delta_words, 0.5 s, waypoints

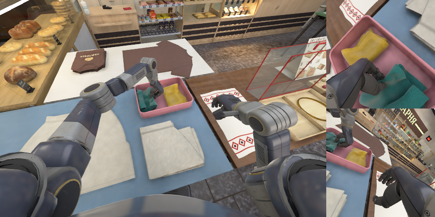R 243 415 280, 0 99 17, 0 -17 99, 45, tips 15 17 125, 21 77 125, 4 77 125, -12 77 121, -28 80 109. L -65 564 495, -44 89 -12, -88 -45 -13, 4, tips 14 -30 125, 21 -47 125, 4 -49 126, -12 -46 121, -27 -50 109. Base. Head 0 54. Camera 613, 0 81 58, 100 0 0

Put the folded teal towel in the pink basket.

R right 0t500500500i500500500m500500500l501500500 L right 18 down 2 away 5 tipaway 3 ccw 3 tipright 6 close 4t505458480i497520489m502513493r501502499l500500500
